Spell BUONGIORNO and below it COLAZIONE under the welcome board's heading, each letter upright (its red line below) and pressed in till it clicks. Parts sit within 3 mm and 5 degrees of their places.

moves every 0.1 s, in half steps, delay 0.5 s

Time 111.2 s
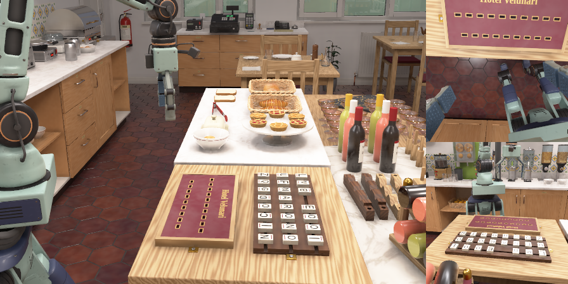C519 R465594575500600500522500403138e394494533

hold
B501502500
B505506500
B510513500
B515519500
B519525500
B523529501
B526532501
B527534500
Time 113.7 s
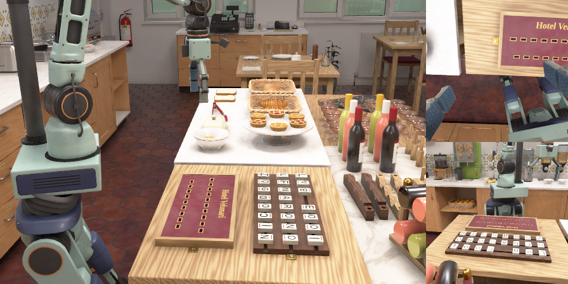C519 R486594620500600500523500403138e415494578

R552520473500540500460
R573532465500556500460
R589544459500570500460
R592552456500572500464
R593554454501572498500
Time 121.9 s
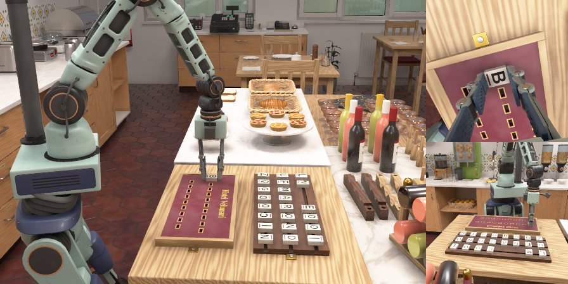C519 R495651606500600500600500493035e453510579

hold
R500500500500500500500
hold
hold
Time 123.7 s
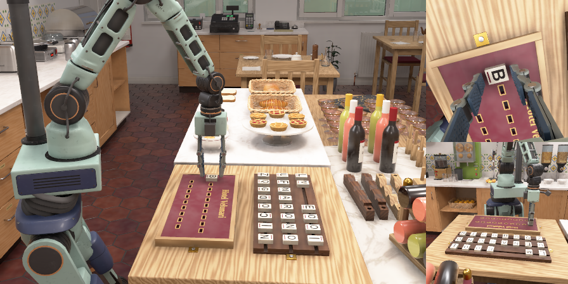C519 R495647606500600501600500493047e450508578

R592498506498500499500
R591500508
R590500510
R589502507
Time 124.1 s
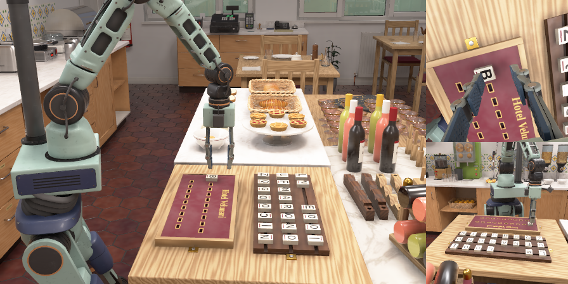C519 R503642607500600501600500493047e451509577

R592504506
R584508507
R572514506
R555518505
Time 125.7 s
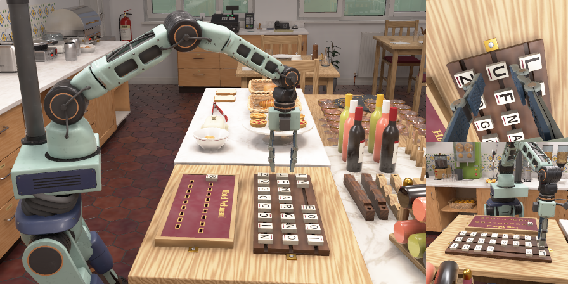C519 R551646610500600500600500492047e478539581

R500520500
R500516500
R500510500
hold
hold
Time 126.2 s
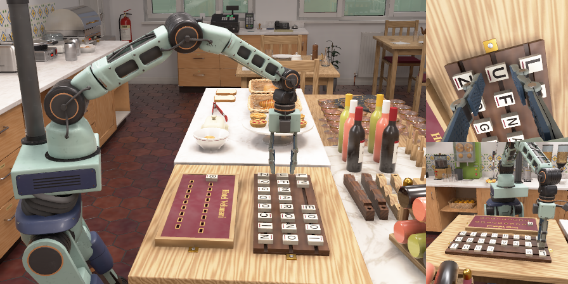C519 R552649610500600500600500492047e478540581

R500500500500500500479
hold
hold
hold
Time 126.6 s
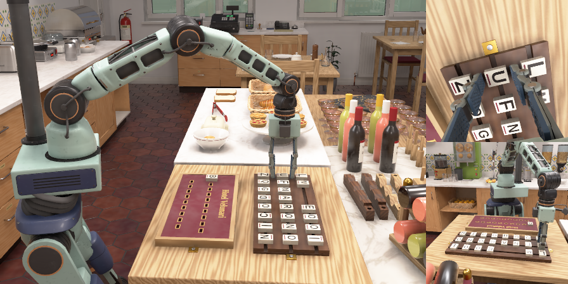C519 R552652610500600500600500492047e479542581

hold
hold
R500498500
R500488500
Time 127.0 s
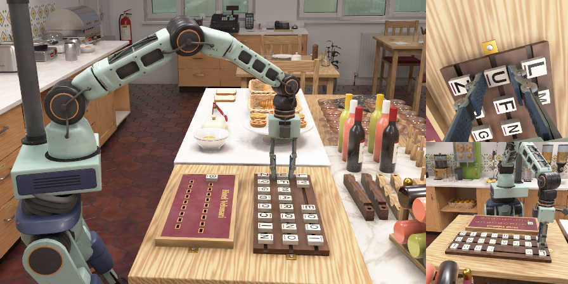C519 R552652610500600500600500492036e479542581

R500474500
R494464499
R486462498
R468466492
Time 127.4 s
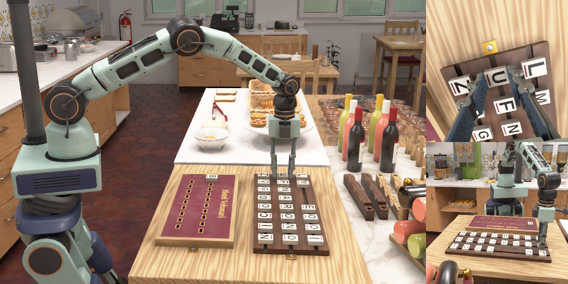C519 R552652610500600500600500492035e479542581

R453474488
R433482483
R418488478
R411494478
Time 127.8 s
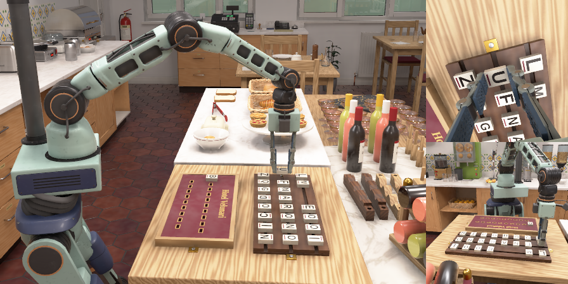C519 R551647610500600500600500492035e478539581

R407498478
R407500478
R410500477
R410502477
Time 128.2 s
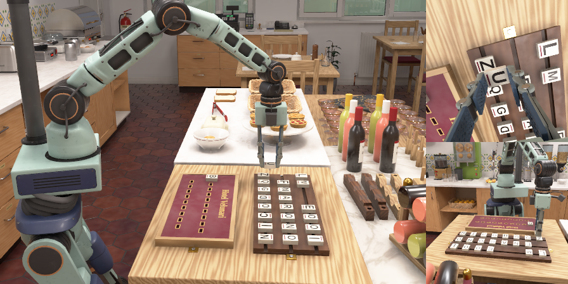C519 R539641607501600500600499492035e471528578

R409506479
R420512482
R435520484
R457524489
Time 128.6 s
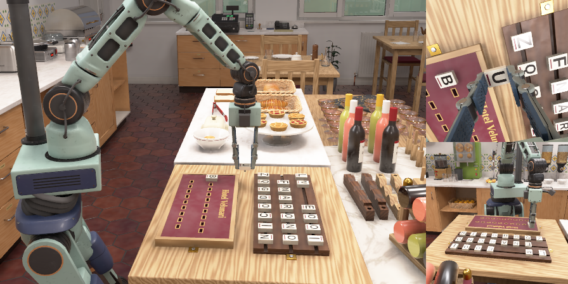C519 R516641602501600500600499493035e456513574

R473524492
R485518495
R494510499
hold
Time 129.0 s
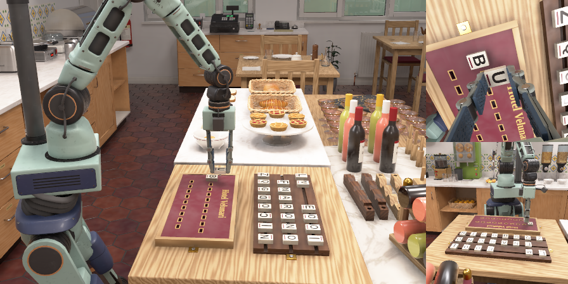C519 R500643598501600500600499493035e449507573

hold
R500500500
hold
hold
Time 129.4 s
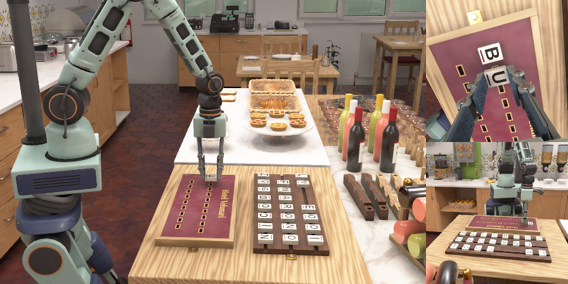C519 R495648597500600500600500493035e448507574

R500502500
R500504500500502500500
R500508500
R500512500
R500516500
R500516500
R500516500
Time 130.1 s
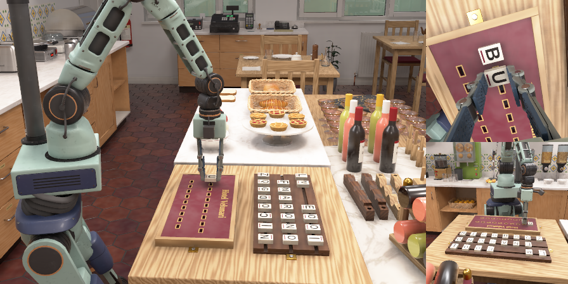C519 R495648597500600500600500492035e449507574

R500518500
R500524500
R500528500
R500528500
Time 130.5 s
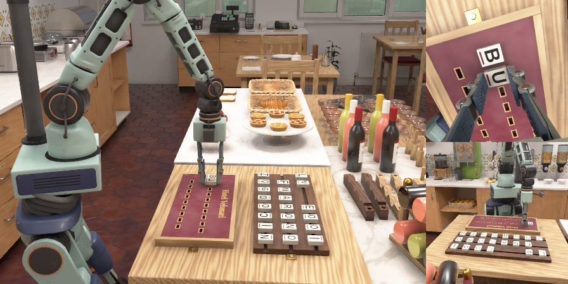C519 R495651597500600500600500492035e450508574

hold
R500516500
R500500500
R500496500
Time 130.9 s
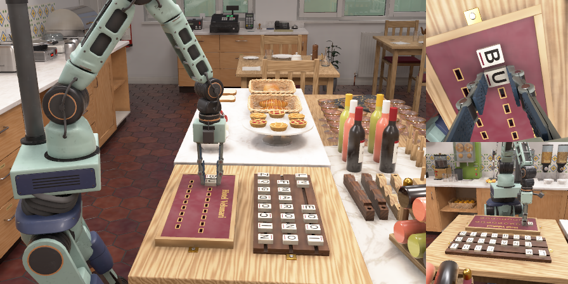C519 R495651597500600500600500492035e451509575

hold
hold
R500500500
hold
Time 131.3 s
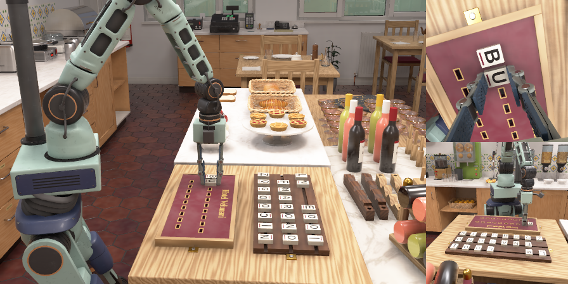C519 R495651597500600500600500492035e451509575

hold
hold
R500500500500500500512
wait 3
R500496500
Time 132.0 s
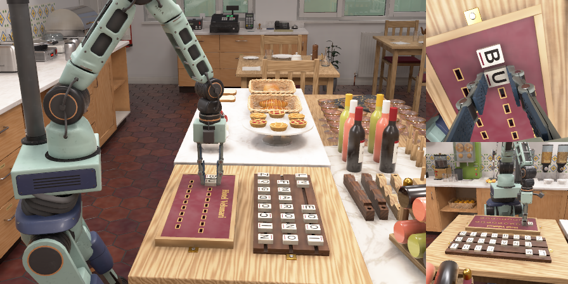C519 R495651597500600500600500492035e451509575

R500484500
R503472499
R507466494
R515468487
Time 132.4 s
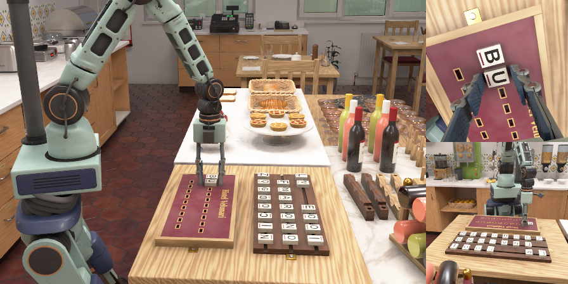C519 R495651597500600500600500492047e451509575

R532474473
R547482460
R561490446
R573494436
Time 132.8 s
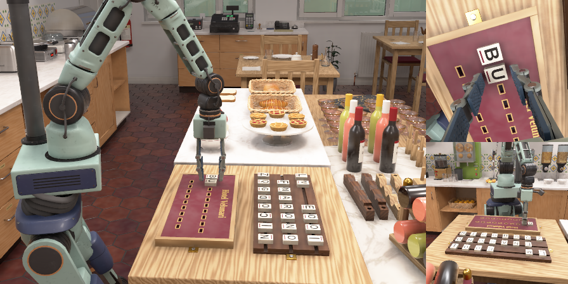C519 R495647597500600500600500492047e449507574

R582498429
R579500430500500500500
R579500432
R579500432
